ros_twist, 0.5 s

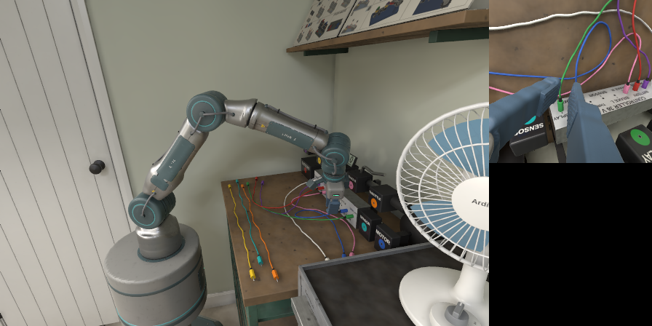R 641 -112 97, 15 35 -92, 26 89 38, 16. Base. Camera 268 -860 568, 11 93 -35, 99 -14 -7

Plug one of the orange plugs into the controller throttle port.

twist: {linear: {x: -0.234, y: -0.136, z: -0.005}, angular: {x: 0.01, y: 0.02, z: -1.12}}
gripper: {position: 0.019}
cmd_vel: {linear: {x: 0.000, y: 0.000}, angular: {z: 0.000}}
